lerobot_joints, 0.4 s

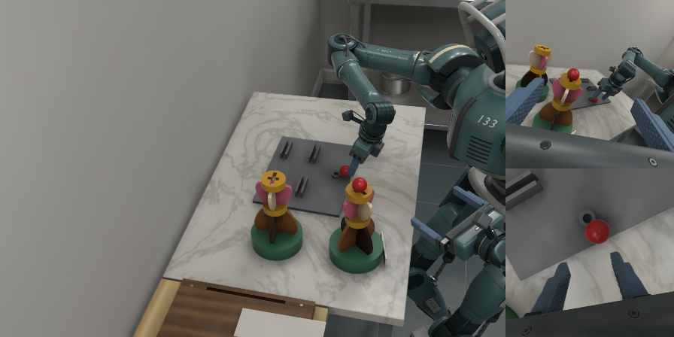R joints 94 47 -98 137 -102 97 139, 335 -185 83, 19 -21 -96, -75 -66 -1, 52. L joints 20 37 30 119 -59 89 -18, 360 256 318, 27 -96 -7, -94 -28 18, 110. Torso joints 381. Base. Camera 931 1029 1206, -18 -75 -64, -96 29 -7
{"right_j1.pos": 94.3, "right_j2.pos": 46.7, "right_j3.pos": -97.5, "right_j4.pos": 137.1, "right_j5.pos": -102.4, "right_j6.pos": 97.0, "right_j7.pos": 138.6, "right_grip.pos": 47, "left_j1.pos": 20.5, "left_j2.pos": 37.1, "left_j3.pos": 30.5, "left_j4.pos": 119.3, "left_j5.pos": -59.0, "left_j6.pos": 89.4, "left_j7.pos": -17.7, "left_grip.pos": 100, "t1.pos": 381.0, "forward.pos": 0.0, "left.pos": 0.0, "turn_left.pos": 0.0}

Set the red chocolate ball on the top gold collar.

{"right_j1.pos": 93.6, "right_j2.pos": 53.3, "right_j3.pos": -98.5, "right_j4.pos": 136.6, "right_j5.pos": -105.1, "right_j6.pos": 95.3, "right_j7.pos": 131.7, "right_grip.pos": 47, "left_j1.pos": 20.5, "left_j2.pos": 37.2, "left_j3.pos": 30.5, "left_j4.pos": 119.2, "left_j5.pos": -59.0, "left_j6.pos": 89.4, "left_j7.pos": -17.8, "left_grip.pos": 100, "t1.pos": 380.9, "forward.pos": 0.0, "left.pos": -0.1, "turn_left.pos": 0.0}
